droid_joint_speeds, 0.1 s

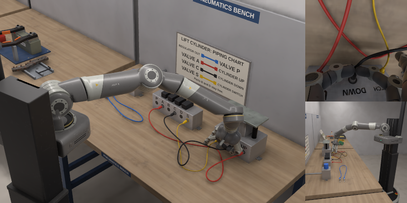R joints 31 84 -43 48 -86 -78 43, 631 -493 49, 30 17 -94, 10 97 21, 0, tips 0 -15 159, 30 94 176, 0 8 160, -30 94 176. Torso joints 876. Base. Camera -957 -1122 1401, 70 46 -54, 55 -84 0

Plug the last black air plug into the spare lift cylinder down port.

[-0.05, -0.11, 0.01, 0.31, 0.05, 0.06, -0.25, 1.00, 0.000, 0.000, 0.000, 0.000, 0.000, 0.000, 0.000, 0.000, 0.000, 0.000, 0.000, 0.000, -0.001, 0.003, 0.000, 0.01]
